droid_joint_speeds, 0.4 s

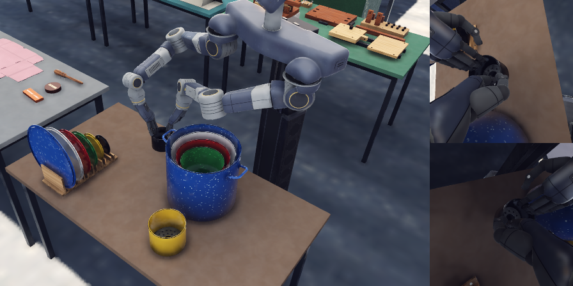R joints 83 70 -108 87 83 -76 -129, 366 -415 172, 34 -25 -91, -62 67 -42, 19, tips 51 86 77, 22 121 117, 4 119 123, -14 120 116, -30 109 99. L joints -46 74 -103 53 72 -69 60, 222 -265 175, -27 37 -89, -65 62 45, 18, tips 51 -87 77, 25 -120 117, 5 -119 123, -13 -120 116, -30 -109 99. Torso joints 670. Base. Camera 1073 947 1345, -50 -58 -64, -79 62 5

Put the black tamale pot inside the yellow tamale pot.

[-0.61, 0.13, 0.34, -0.42, 0.20, -0.16, 0.24, 0.96, 0.000, 0.000, 0.000, 0.000, 0.000, 0.000, 0.000, -0.006, 0.002, -0.001, 0.004, -0.001, 0.000, 0.000, 0.000, 0.47, 0.17, 0.06, 0.08, 0.12, -0.05, -0.62, 0.96, 0.000, 0.000, 0.000, 0.000, 0.000, 0.000, -0.004, 0.000, 0.005, -0.006, -0.004, -0.001, 0.000, 0.000, 0.000, 0.002, 0.000, 0.000, 0.000]
